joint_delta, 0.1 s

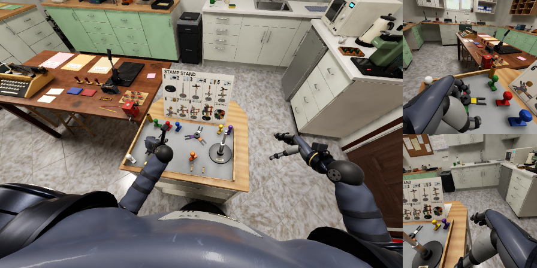R joints -23 37 14 130 50 -54 46, 424 -262 211, 21 63 -74, 95 -31 0, 96, tips 15 -12 123, 21 106 124, 4 106 125, -13 107 122, -28 104 102. L joints -11 13 -17 115 -39 -79 123, 455 284 91, 64 -3 -77, -4 -100 0, 36, tips 15 -12 124, 15 -82 125, 6 -44 75, -10 -40 67, -21 -39 60. Torso joints 878. Base. Head 8 57. Camera 119 10 716, 54 8 -84, 14 -99 0

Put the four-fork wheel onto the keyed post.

Rt500500500 L535489521469500429517501t500500500i500500500m500500500r500500500l500500500 B500500500
